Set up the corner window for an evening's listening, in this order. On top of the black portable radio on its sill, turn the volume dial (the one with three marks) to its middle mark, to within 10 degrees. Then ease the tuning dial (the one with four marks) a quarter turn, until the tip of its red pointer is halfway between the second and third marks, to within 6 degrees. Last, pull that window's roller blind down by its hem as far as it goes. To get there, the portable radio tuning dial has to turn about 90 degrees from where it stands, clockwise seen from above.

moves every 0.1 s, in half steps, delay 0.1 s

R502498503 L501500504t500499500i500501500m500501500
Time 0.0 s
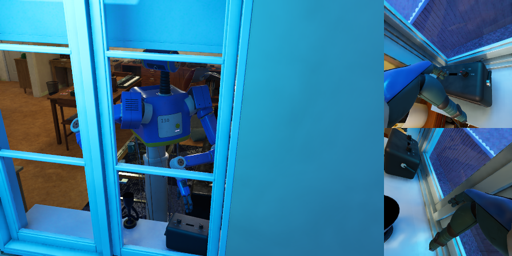C523 R402746555500600500547500412096t515488623i521606624m504606625e345668642 L496746565500600500452500588096t515512623i521394624m504394625e553701640

L506500498500498500500t500489501i500512501m500512500
L510500490500494500500t500488501i500514501
L524500474500484500500t500486501i500513500m500512500
L538500457500474500500t500487500i500512500m500512500
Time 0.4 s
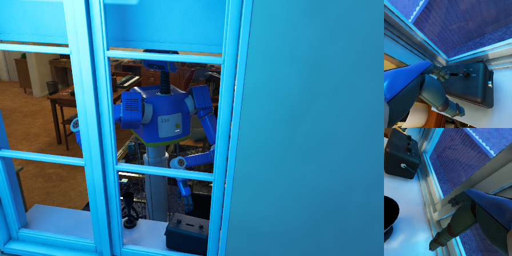C523 R402746555500600500548500412096t515488623i521606624m504606625e345668641 L498746563500600500450500587081t515501624i521407625m504405625e553701640

L550502446500468500500t500488500i500512500m500512500
L553502442498466501500t500488500i500512500m500512500
L553504442497466499500t500489500i500512500m500512500e466482453
R501500504 L553504442497466499500t500490500i500505500m500511500e465478449
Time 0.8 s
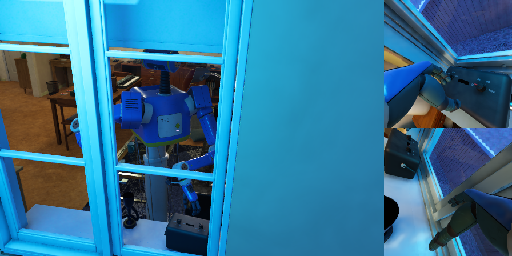C523 R402746555500600500548500412096t515488623i521606624m504606625e345668641 L507746552500600501433499574051t515486625i521422625m504419625e549700636

L549504445499468498500t500498500i500504500m500505500
L547506448500470500500t500497500i500502500m500503500
L538508460500476500500t500499500
L525508476498484501500t500491498i500506499m500504499
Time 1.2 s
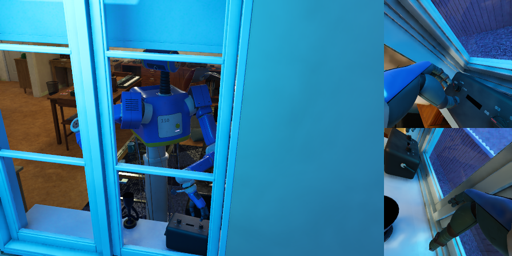C523 R402746555500600500548500412096t515488623i521606624m504606625e345668641 L516748541500600501418499558038t515480625i521428625m504427625e544696629

L513506491497490499500t500497499i500503499m500502499
L510506500t499500500i500499500m500499500
L508506504t500503501m500498501
hold
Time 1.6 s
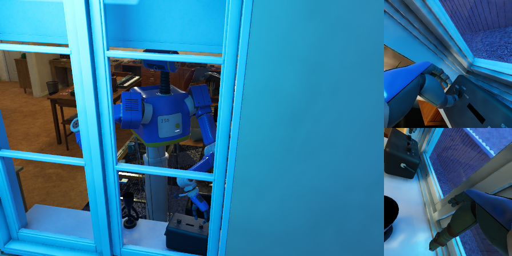C523 R402746555500600500548500412096t515488623i521606624m504606625e345668641 L519749538500600500415500552033t515477624i521430625m504429625e542695626

hold
hold
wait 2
L502498506
L500498507
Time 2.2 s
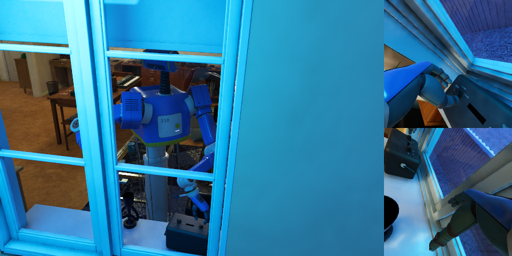C523 R402746555500600500548500412096t515488623i521606624m504606625e345668642 L519750538500600500415500553035t515478624i521429625m504428626e542696627

hold
L502498506
hold
hold
L503512501500502500500
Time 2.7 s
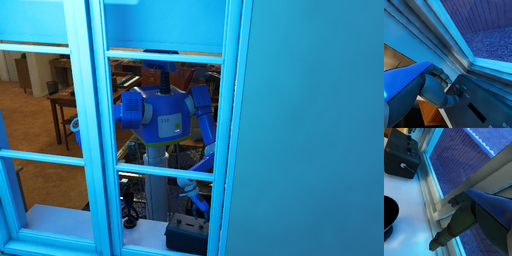C523 R402746555500600500548500412096t515488623i521606624m504606625e345668642 L519749539500600500415500553035t515478624i521429625m504428626e543696627

L503524501
L503534501500502500500
L503534501500502500500
L501526502
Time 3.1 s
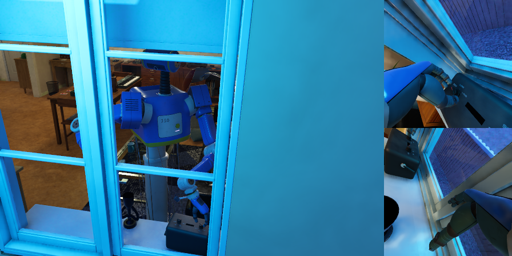C523 R402746555500600500548500412096t515488623i521606624m504606625e345668641 L520754538500600500416500554035t515478624i521429625m504428626e541696627

L501518504500502500500
L502510506
hold
L505500504
